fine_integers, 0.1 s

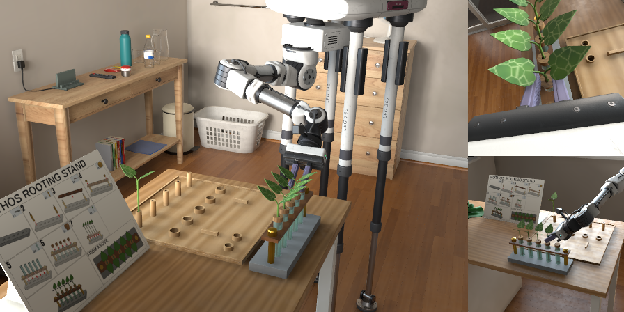R 719 448 158, 70 34 -62, 44 -90 0, 20. Base. Camera 1785 1393 775, -62 -70 -35, -75 66 2
71919,44762,15848,-25992,-6012,-12487,2014,0,0,0

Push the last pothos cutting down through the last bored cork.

71930,44765,15859,-25995,-6008,-12485,2014,11,18,1
